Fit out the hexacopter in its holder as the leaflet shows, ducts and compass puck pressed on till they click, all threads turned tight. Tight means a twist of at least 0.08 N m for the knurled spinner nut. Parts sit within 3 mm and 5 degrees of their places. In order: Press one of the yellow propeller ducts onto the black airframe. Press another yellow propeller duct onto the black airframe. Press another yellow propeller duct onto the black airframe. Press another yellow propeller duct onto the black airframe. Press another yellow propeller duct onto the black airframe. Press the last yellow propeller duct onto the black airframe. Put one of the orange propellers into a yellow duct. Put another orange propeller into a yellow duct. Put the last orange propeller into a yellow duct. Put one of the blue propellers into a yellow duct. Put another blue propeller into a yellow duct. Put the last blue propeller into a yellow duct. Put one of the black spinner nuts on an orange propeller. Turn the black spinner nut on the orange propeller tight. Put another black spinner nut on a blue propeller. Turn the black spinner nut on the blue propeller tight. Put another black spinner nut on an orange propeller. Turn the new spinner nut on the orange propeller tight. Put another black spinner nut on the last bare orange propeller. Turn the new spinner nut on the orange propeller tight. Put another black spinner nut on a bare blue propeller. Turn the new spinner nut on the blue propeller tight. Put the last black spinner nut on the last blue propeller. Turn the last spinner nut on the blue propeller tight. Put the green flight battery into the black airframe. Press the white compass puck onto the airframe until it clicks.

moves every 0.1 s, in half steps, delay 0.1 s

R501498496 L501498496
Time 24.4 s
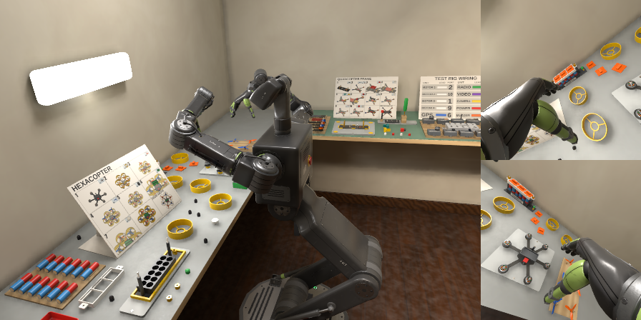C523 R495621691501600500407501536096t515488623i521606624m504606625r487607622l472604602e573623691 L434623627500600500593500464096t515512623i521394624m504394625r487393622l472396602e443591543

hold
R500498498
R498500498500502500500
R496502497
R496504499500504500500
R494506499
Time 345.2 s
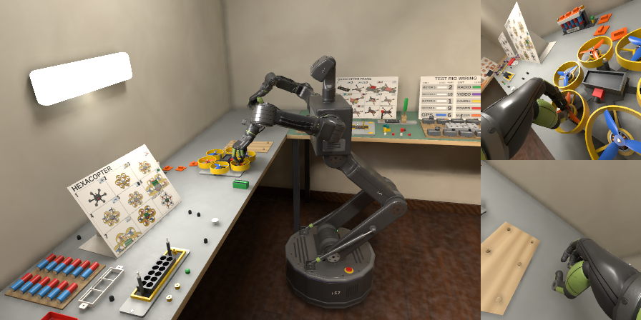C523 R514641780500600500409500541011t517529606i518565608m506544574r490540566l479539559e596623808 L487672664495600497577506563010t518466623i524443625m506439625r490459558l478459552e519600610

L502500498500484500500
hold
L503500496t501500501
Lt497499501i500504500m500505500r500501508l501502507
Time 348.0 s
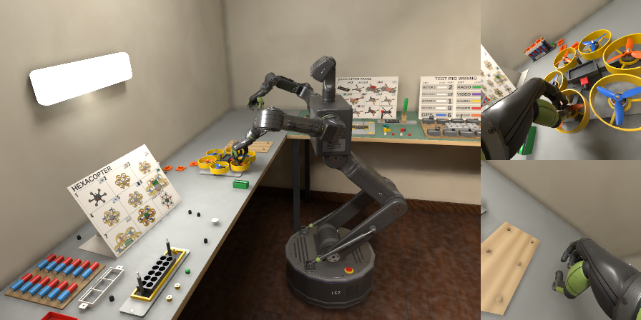C523 R514641779500600500409500541011t517529606i518565608m506544574r490540566l479539559e596623808 L487672663494600500600506504007t523465624i525441626m506445624r491458557l478459551e524599591

L501500504500386502500
L501500504498392500500
L504498503498434500500
L504500499500478500500
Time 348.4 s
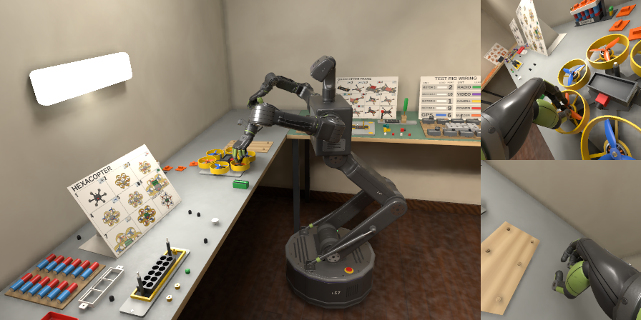C523 R514641780500600500409500541011t517529606i518565608m506544574r490540566l479539559e596623808 L487672664496600496566506575011t522466623i525439626m506442624r491458557l479459551e518601613

hold
Lt500498500
hold
hold
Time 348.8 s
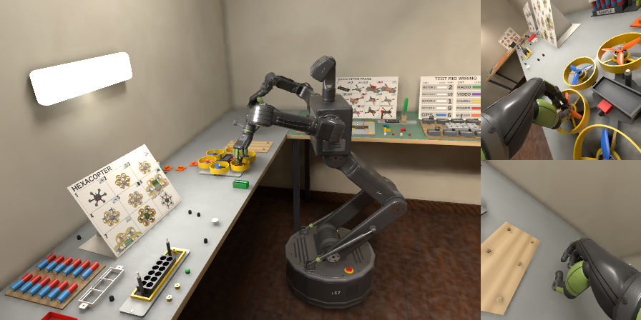C523 R514641779500600500409500540011t517529606i518565608m506544574r490540566l479539559e596623808 L487672664496600496559506581010t522465623i525440626m506441624r491458557l479459551e518602615

hold
L500498498i500500499
Lt493499501i499507499m501502501r499501509l500502508
L502498498500502500500
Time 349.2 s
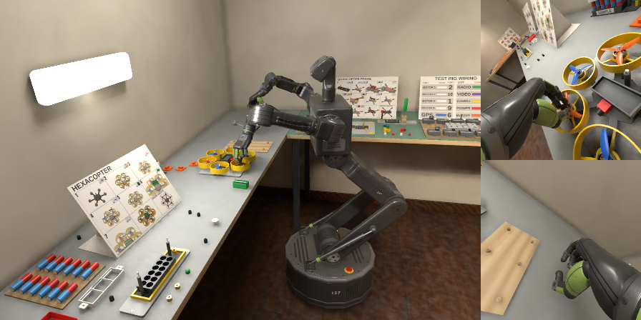C523 R514641779500600500409500540011t517529606i518565608m506544574r490540566l479539559e596623808 L487672664496600495559506581009t522464623i525440626m506441624r491458557l479459551e518602615

L502498498t495498501m500503501
L502498498500504500500t499497499i499501499m500500499
L502500498500512500500t501491496i499503498m500502498r500500498l501499499
L503500496500548500500t502486494i498506497m500504497r500500497l501499497
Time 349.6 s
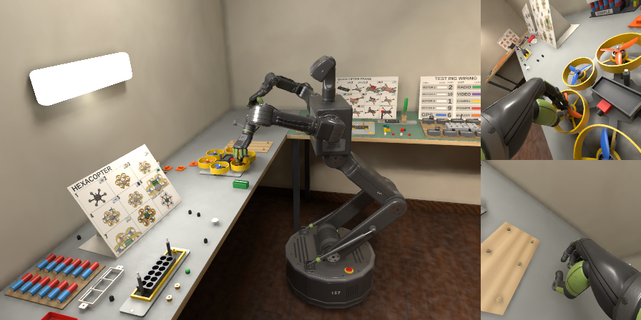C523 R514641779500600500409500540011t517529606i518565608m506544574r490540566l479539559e596623808 L487672664496600495561506579007t517465625i524443626m506442625r490459566l478461559e518601614

L501498494500588500500m500505498r500500497
L501496492500606500500t501490497r500500497l501500498e525482401
L500496492502614500500t499489496i499506498r500500497l500500498e533492388
L499498494502616500500l500500498e540506383
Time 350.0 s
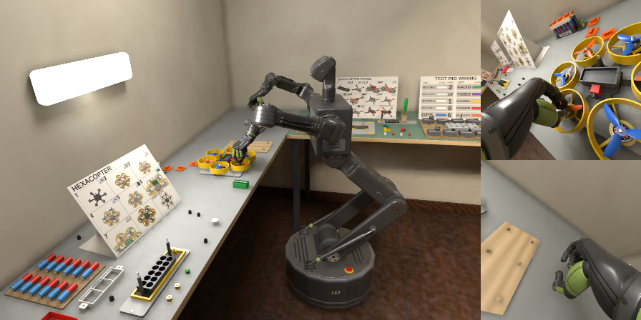C523 R514641779500600500409500540011t517529606i518565608m506544574r490540566l479539559e596623808 L487672663495600498593506535004t520463623i524443625m506445623r490459562l479460556e521599601

L499496494502614500500t496489496i498508497m499500500r500499497l500500498
L499496496502596500500t494490497m500499501l500499498
L499496496502576500500e529496455
L499496496500566500500t491494498i499510497r500499498l500499498
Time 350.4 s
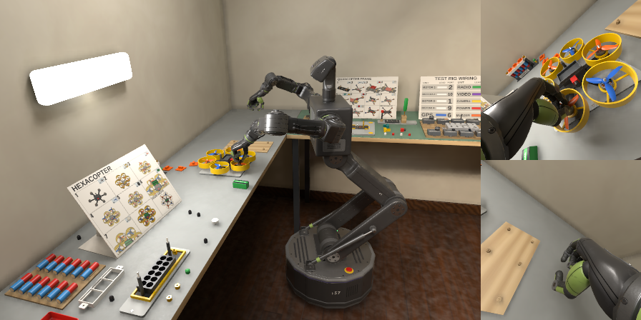C523 R514641779500600500409500540011t517529606i518565608m506544574r490540566l479539559e596623808 L487672663495600503587505450000t525459622i523442625m505448622r490459558l478459553e531600578

L498494498502552502500
L498494498502526502500t489495498m501496501r500499498
Lt491497499i498508497m501495502l500499499
Lt492495498i497508497m500496502e502494502
